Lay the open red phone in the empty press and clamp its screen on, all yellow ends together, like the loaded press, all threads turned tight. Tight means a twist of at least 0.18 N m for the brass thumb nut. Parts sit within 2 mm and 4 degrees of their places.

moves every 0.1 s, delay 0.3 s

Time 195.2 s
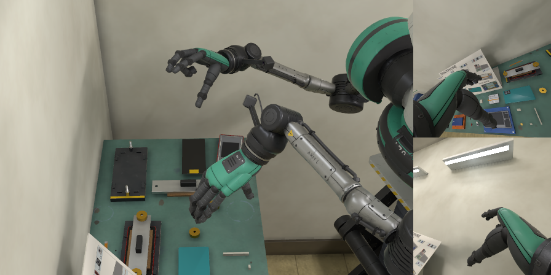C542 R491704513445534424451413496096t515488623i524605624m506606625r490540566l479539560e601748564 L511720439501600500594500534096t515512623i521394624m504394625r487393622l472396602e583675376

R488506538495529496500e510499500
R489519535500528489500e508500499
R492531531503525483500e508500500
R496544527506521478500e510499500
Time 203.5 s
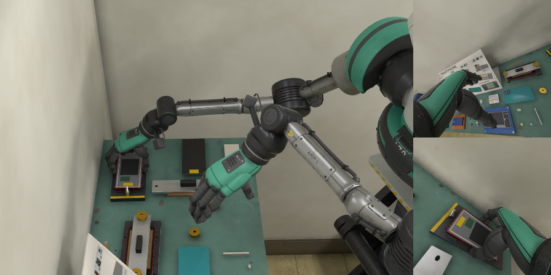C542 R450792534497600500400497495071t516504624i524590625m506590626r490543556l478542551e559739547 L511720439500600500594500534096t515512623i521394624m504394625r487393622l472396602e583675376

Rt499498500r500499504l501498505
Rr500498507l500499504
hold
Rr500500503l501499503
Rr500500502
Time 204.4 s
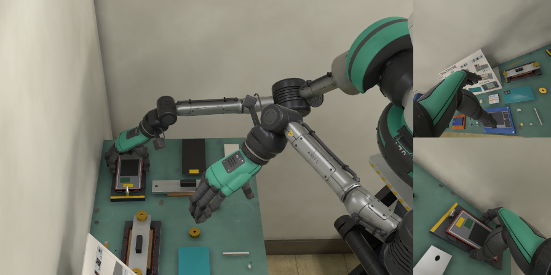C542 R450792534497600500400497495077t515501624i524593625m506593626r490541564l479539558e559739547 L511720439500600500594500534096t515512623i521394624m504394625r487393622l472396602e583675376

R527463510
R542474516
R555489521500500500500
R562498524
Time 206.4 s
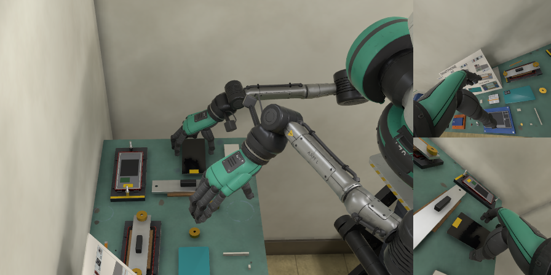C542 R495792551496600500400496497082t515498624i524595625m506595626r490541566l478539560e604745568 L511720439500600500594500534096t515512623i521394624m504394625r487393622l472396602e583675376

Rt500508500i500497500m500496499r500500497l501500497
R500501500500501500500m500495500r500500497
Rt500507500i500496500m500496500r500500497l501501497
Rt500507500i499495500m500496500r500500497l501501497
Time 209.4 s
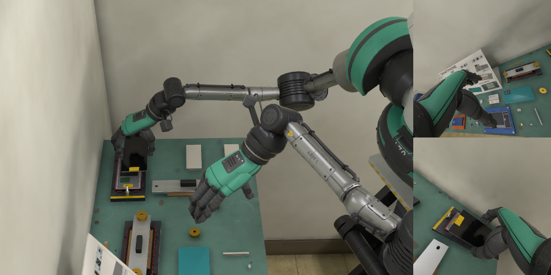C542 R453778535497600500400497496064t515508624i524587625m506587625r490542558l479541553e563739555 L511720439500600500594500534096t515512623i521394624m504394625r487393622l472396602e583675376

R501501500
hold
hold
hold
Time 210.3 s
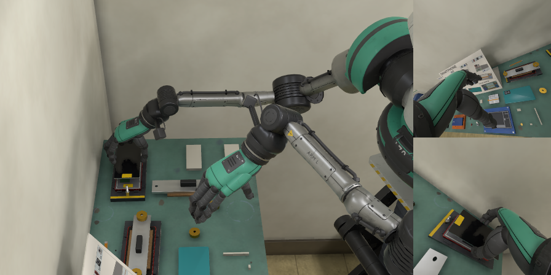C542 R450783533495600502400495495064t515508624i524587625m506587625r490542558l479541553e560738550 L511720439501600500594500534096t515512623i521394624m504394625r487393622l472396602e583675376

R501511500
R500506500
hold
hold
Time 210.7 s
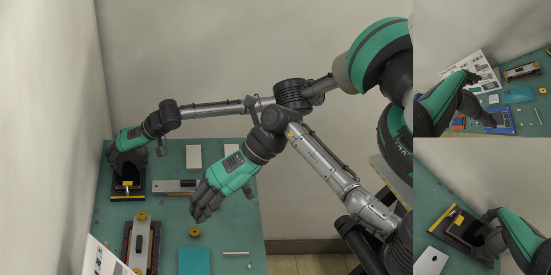C542 R450789534492598515400493494064t515508624i524587625m506587625r490542558l479541553e560740548 L511720439500600500594500534096t515512623i521394624m504394625r487393622l472396602e583675376

hold
hold
R500499499
R500499498
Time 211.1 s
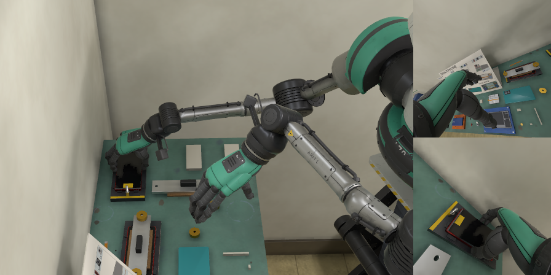C542 R450790534492598516400493494064t515508624i524587625m506587625r490542558l479541553e560740548 L511720439500600500594500534096t515512623i521394624m504394625r487393622l472396602e583675376

Rt500506500i500497500
Rt500502500i500499500m500499500
Rt500499500i500501500m500501500
Rt500499500i500501500m500502500
Rt500498500i500502500m500502500
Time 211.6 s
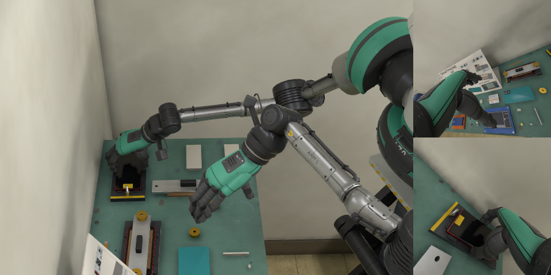C542 R450790533492598516400493494065t515508624i524587625m506587625r490542558l479541553e560740548 L511720439500600500594500534096t515512623i521394624m504394625r487393622l472396602e583675376

Rt500498500i500503500m500503500
Rt500495500i500505500m500504500r500499502l500499502
Rr500497503l501498503
Rr500498506l500499505
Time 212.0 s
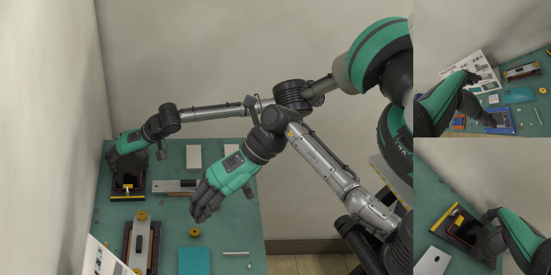C542 R450790533492598516400493494068t515506624i524589625m506589625r490542558l479541553e560740548 L511720439500600500594500534096t515512623i521394624m504394625r487393622l472396602e583675376

Rl500499504
Rt500499500l500500503
Rr500500502
R500500500499501500500r500500502l501500502
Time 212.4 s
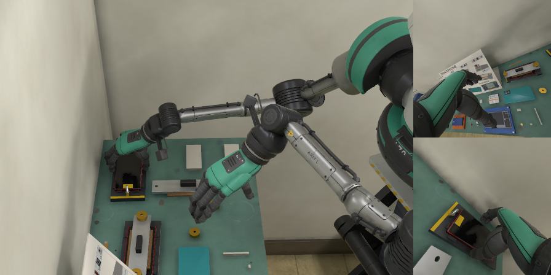C542 R450790533492598516400493494076t515502624i524593625m506592625r490540562l479539556e560740548 L511720439500600500594500534096t515512623i521394624m504394625r487393622l472396602e583675376

R500500500496501499500
R500500501493500497500l500500501
R501501503490500495500
R502501503489500494500
R503500502493500496500
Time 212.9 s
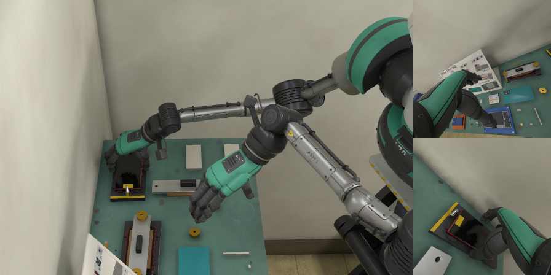C542 R450790533493599513400493495077t515501624i524593625m506592625r490540566l479539560e560740547 L511720439500600500594500534096t515512623i521394624m504394625r487393622l472396602e583675376

R504499501
R505500500
hold
hold
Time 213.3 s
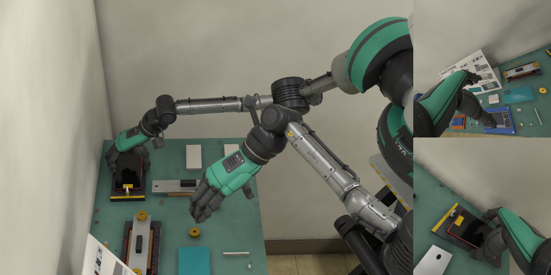C542 R451791533500600501400500496077t515501624i524593625m506592625r490540566l479539560e559739548 L511720439500600500594500534096t515512623i521394624m504394625r487393622l472396602e583675376

hold
R497500500
R495499500
R496499500
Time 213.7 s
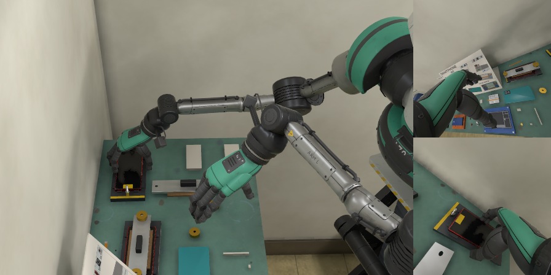C542 R452791533500600500400500496077t515501624i524593625m506593625r490540566l479539560e560739549 L511720439500600500594500534096t515512623i521394624m504394625r487393622l472396602e583675376

hold
hold
hold
R501490499500497500500t500506500i500494500m500494500
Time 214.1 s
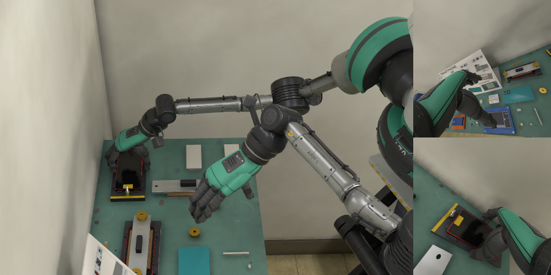C542 R451791533500600500400500496077t515501624i524593625m506593625r490540566l479539560e558738548 L511720439500600500594500534096t515512623i521394624m504394625r487393622l472396602e583675376

R503479499500493500500t500511500i500488500m500489500
R509470498500482500500t500512500i500488500m500488500
R517469495500470500500t500511500i500488500m500488500
R526477492500464500500t500511500i500488500m500488500
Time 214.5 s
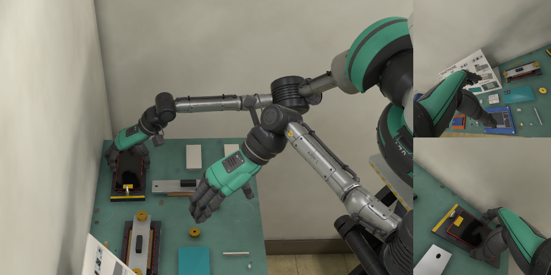C542 R451788533500600500400500493071t515503624i524590625m506590625r490540566l479539560e558738548 L511720439501600500594500534096t515512623i521394624m504394625r487393622l472396602e583675376

R535489489500463499500t500510500i500489500m500489500
R540497488500462499500t500509500i500495500m500495500
R542500487500462499500t500503500i500497500m500497500
R542500487500462499500t500503500
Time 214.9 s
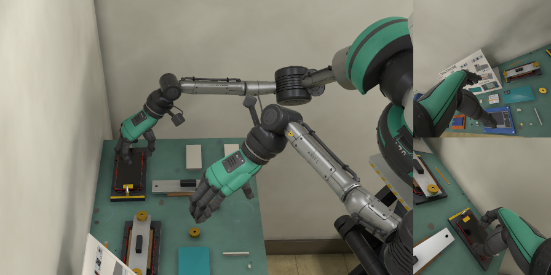C542 R457778531499600501409500459045t515516624i524576625m506576625r490540566l479539560e561736556 L511720439501600500594500534096t515512623i521394624m504394625r487393622l472396602e583675376

R543500487500462499500t500502499i500497499m500497499l500500499
R542501487499462499500t500502500i500499500m500499500l501500500
R540503487500464499500
R530508490500469499500
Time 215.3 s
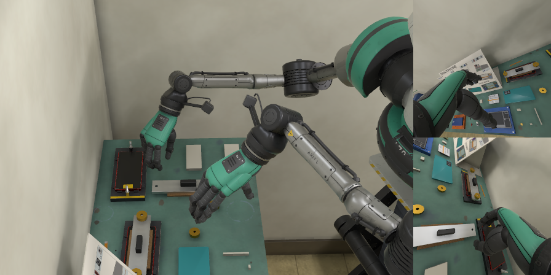C542 R474777526499600501444500417032t515523625i524569625m506570625r490540566l479539560e567735563 L511720439501600500594500534096t515512623i521394624m504394625r487393622l472396602e583675376

R518513494500477499500
R508510498499487499500
hold
hold
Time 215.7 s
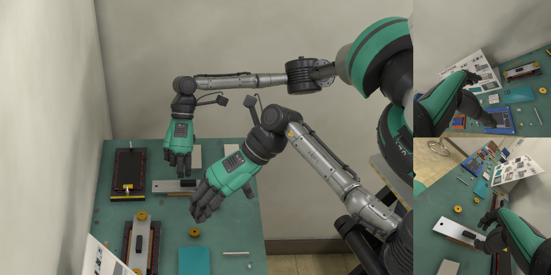C542 R491779521499600500495500400029t515525624i524568625m506569625r490540566l479539560e569734566 L511720439500600500594500534096t515512623i521394624m504394625r487393622l472396602e583675376

hold
R500510500
R500520500
R500524500
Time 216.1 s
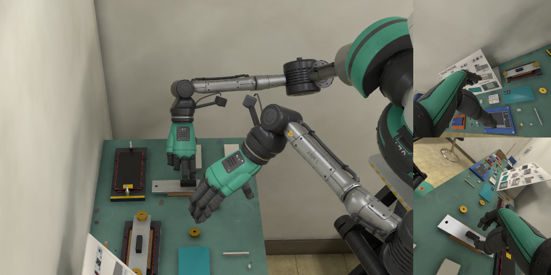C542 R492781521500600499502499400029t515525624i524568625m506569625r490540566l479539560e568735565 L511720439500600500594500534096t515512623i521394624m504394625r487393622l472396602e583675376

R500521500t500503500i500497500m500497500
R500514500t500505500i500495500m500495500
R500506500t500505500i500495500
R500501500t500505500i500495500m500495500
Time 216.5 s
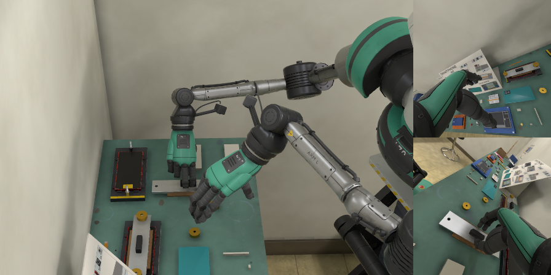C542 R492789521500600500502500400029t515525624i524568625m506569625r490540566l479539560e568736563 L511720439500600500594500534096t515512623i521394624m504394625r487393622l472396602e583675376

Rt500504500i500495500m500495500
Rt500504500i500495500m500495500
Rt500505500i500494500m500498500
Rt500505500i499500500m500501500
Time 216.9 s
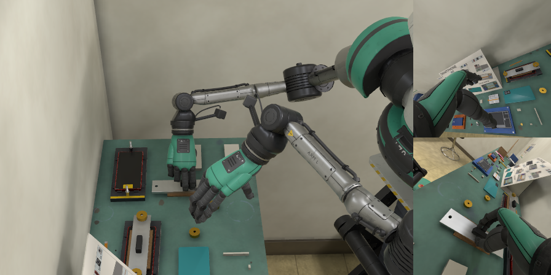C542 R492791521500600499502499400017t515531625i524562625m506563625r490540566l479539560e568737562 L511720439500600500594500534096t515512623i521394624m504394625r487393622l472396602e583675376

Rt500505498i499497499m500498499
Rt501512495i498494497m500494497r500501498l500500498
Rt502518493i498489496m499490496r500500497l500500497
Rt502519493i498489496m499490496
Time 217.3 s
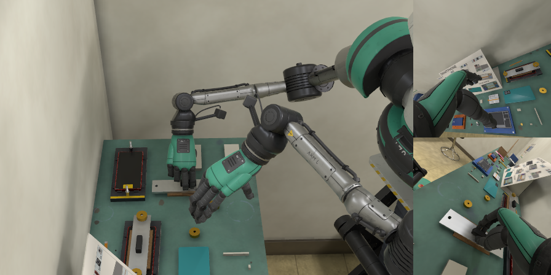C542 R492791521500600500502500400012t515534625i524560626m506561626r490540566l479539560e568737562 L511720439500600500594500534096t515512623i521394624m504394625r487393622l472396602e583675376

Rr500500497l501500497
Rr500500497
Rl501501498
Rr500500497l500500498
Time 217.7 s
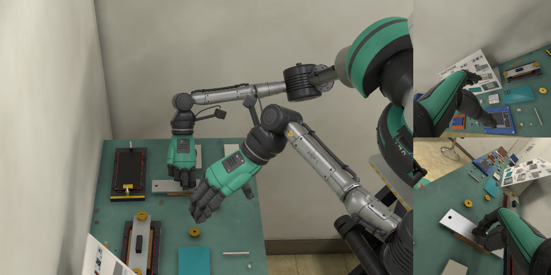C542 R492792521500600500502500400009t515535624i523559625m506559625r490540563l479539557e568737562 L511720439501600500594500534096t515512623i521394624m504394625r487393622l472396602e583675376

hold
Rr499501497l500500498
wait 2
R500489500501503500500m500492497r500501499l500501499
R497477501500508500500
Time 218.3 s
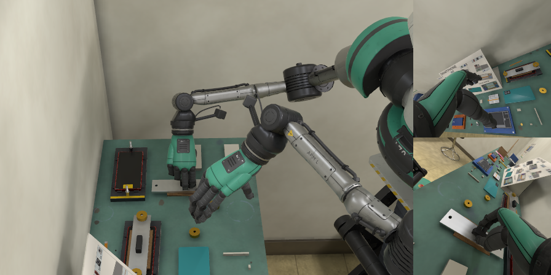C542 R492791521500600500502500400009t515535624i523559625m506559625r490540558l479540553e568737562 L511720439500600500594500534096t515512623i521394624m504394625r487393622l472396602e583675376

R491466503500519500500
R486461504500530500500m499492496r500501499l500501499e510499510
R478466506500536500500e507500506
R471476509499537500500
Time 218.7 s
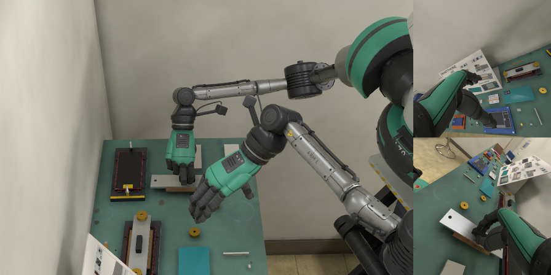C542 R491786521500600500494500400009t515535624i523559625m506559625r490541557l479541552e569736564 L511720439501600500594500534096t515512623i521394624m504394625r487393622l472396602e583675376

R462486512499537500500r499501499
R457494513500537500500
R454499514500537501500
R453500514500538501500
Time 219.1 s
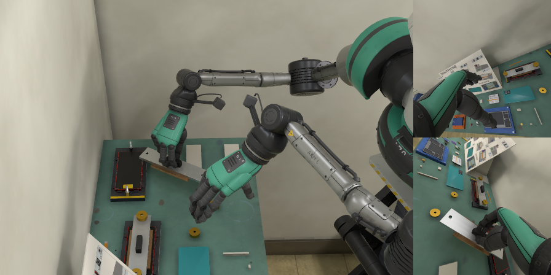C542 R481773524501600500445500416009t515535624i523559625m506559625r490542556l478541551e571736566 L511720439500600500594500534096t515512623i521394624m504394625r487393622l472396602e583675376

R455502513500538501500
R459504512500536501500
R471509508500529501500
R484513504501521501500
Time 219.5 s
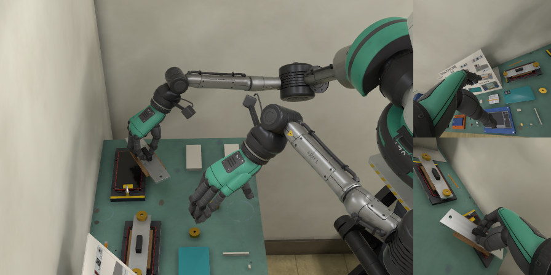C542 R461773530501600500410501457009t515535624i523559625m506559625r489543556l478542551e564736560 L511720439500600500594500534096t515512623i521394624m504394625r487393622l472396602e583675376

R494511502501512500500
hold
R500499500
hold
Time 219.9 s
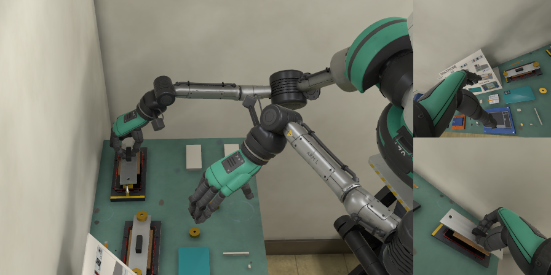C542 R450778533500600500400500494009t515535624i523559625m506559625r489543556l478542551e557736552 L511720439501600500594500534096t515512623i521394624m504394625r487393622l472396602e583675376

hold
R500503500
R500507500500499500500
R501509500
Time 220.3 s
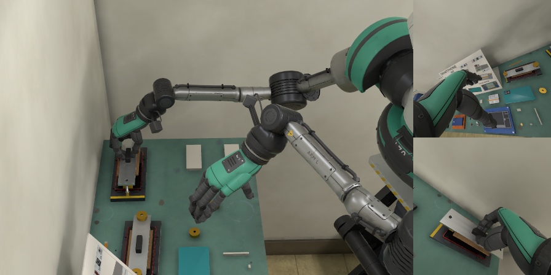C542 R450778533500600500400500495009t515535624i523559625m506559625r489543556l478542551e557736551 L511720439500600500594500534096t515512623i521394624m504394625r487393622l472396602e583675376

R500509499
R500512499
R500514500t501519493r500501500
R501510500
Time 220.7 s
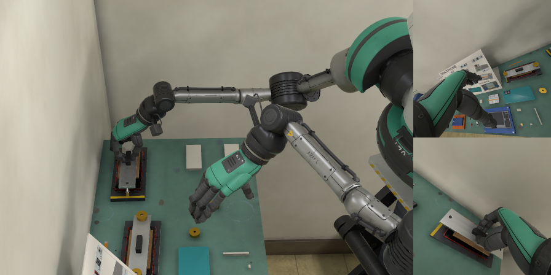C542 R450781533500600500400500495009t515535624i523559625m506559625r489543556l478542551e557736550 L511720439501600500594500534096t515512623i521394624m504394625r487393622l472396602e583675376

hold
hold
Rt501514495i499493497m500494497
Rt500505498i500497499m500498499
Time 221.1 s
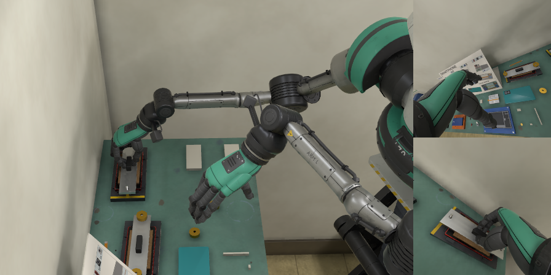C542 R450786533500600500400500495009t515535624i523559625m506559625r490543556l478542551e557737549 L511720439501600500594500534096t515512623i521394624m504394625r487393622l472396602e583675376

Rt500499500i500501500m500501500
R500497500t500499500i500501500m500501500
R500489500t500498500i500502500m500502500
R502481499t500501500i499500500m500500499
R507478497500497500500t500497500i500503500m500503500
R514481493500493500500t500491500i500508500m500508500r500500503l501498502
R528489486500489500500t500489500i501511500m500511501r500498506l501498506
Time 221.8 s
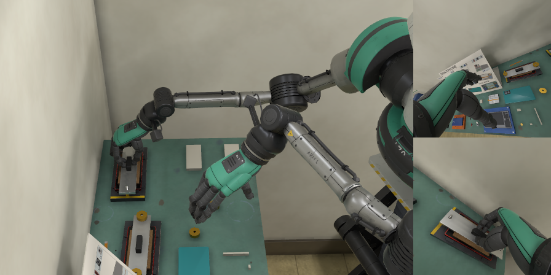C542 R450784533500600500400500494013t515533624i523561625m506561625r490543556l478542551e557737550 L511720439501600500594500534096t515512623i521394624m504394625r487393622l472396602e583675376

R541496479500486500500r500499504l500499504
R551500474500483500500r500498505l500499503
R556500472500482499500t500498500m501501500l500500502
R558501471500481499500r500498503
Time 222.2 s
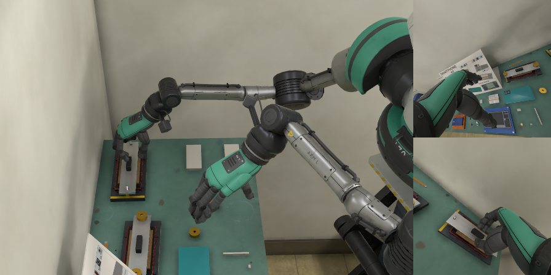C542 R456777530500600500401500486028t515526624i523568625m506568625r490542559l479540553e562738554 L511720439501600500594500534096t515512623i521394624m504394625r487393622l472396602e583675376

R558501471500481499500r500500502l501500502
R558501471500481499500r500500502
R557503471500481499500r500500502l500500502
R551509474499481499500
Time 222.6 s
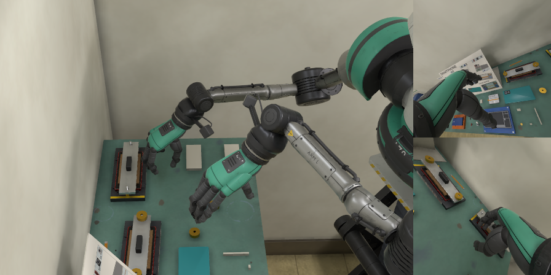C542 R479777519499600500408499462036t515522624i524572625m506572626r490540564l478539557e576741564 L511720439501600500594500534096t515512623i521394624m504394625r487393622l472396602e583675376

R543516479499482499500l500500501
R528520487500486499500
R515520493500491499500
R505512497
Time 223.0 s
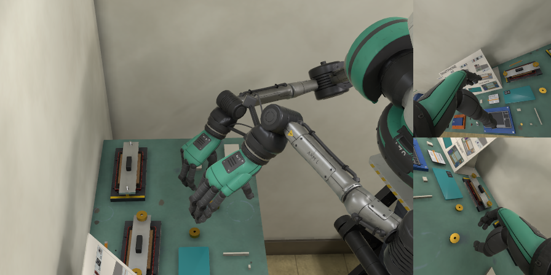C542 R502778508499600500422499438036t515521624i524572625m507572626r490540566l478539559e589741570 L511720439501600500594500534096t515512623i521394624m504394625r487393622l472396602e583675376

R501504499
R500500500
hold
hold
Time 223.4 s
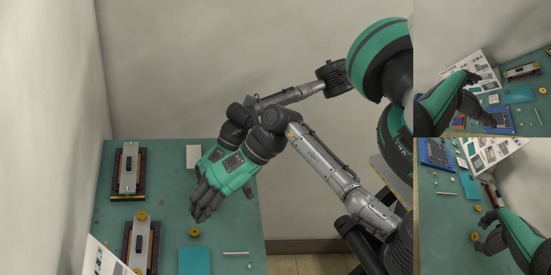C542 R510785504500600500431500427036t515521624i524572625m507572626r490540566l478539559e593740572 L511720439500600500594500534096t515512623i521394624m504394625r487393622l472396602e583675376

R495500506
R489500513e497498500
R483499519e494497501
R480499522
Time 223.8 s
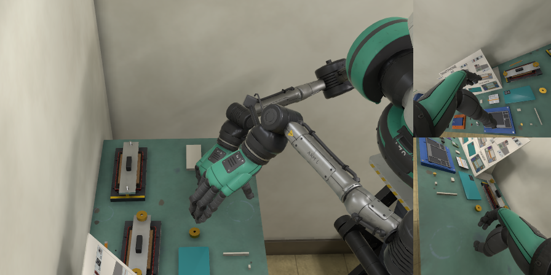C542 R510785504500600500431500427036t515521624i524572625m507572626r490540566l478539559e593740572 L511720439500600500594500534096t515512623i521394624m504394625r487393622l472396602e583675376

R483500520
R487499515
R494499508
R498499503
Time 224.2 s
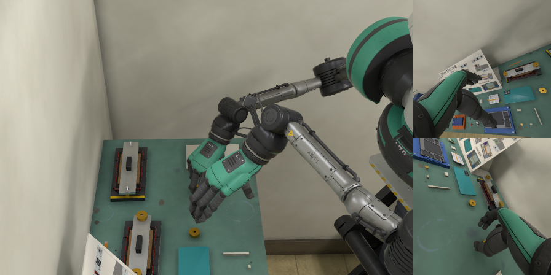C542 R504785511500600500431500427036t515521624i524572625m507572626r490540566l478539559e591739572 L511720439500600500594500534096t515512623i521394624m504394625r487393622l472396602e583675376

hold
hold
R498505502
R495511505
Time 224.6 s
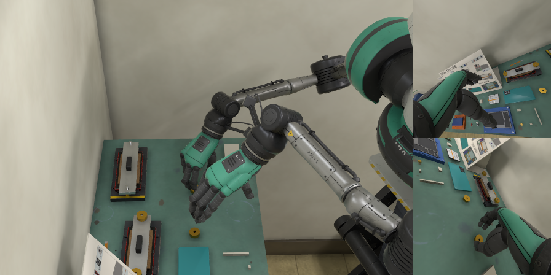C542 R500785515500600500431500427036t515521624i524572625m507572626r490540566l478539559e589738573 L511720439500600500594500534096t515512623i521394624m504394625r487393622l472396602e583675376

R492516508
R491518509
R494517506
R498514503t500502500i500497500m500497500
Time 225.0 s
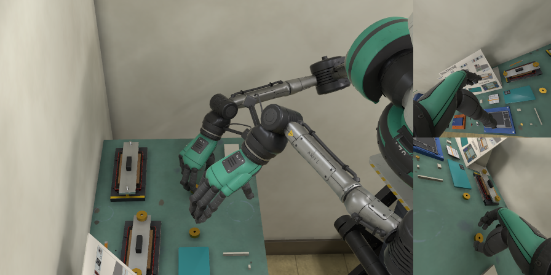C542 R499788516500600500431500427036t515521624i524572625m507572625r490540566l478539559e589738573 L511720439500600500594500534096t515512623i521394624m504394625r487393622l472396602e583675376

R499508501t500508500i500491500m500494500
R499504500t500511500i500489500
R500502500t500504500i500494500m500494500
Rt500504500m500494500
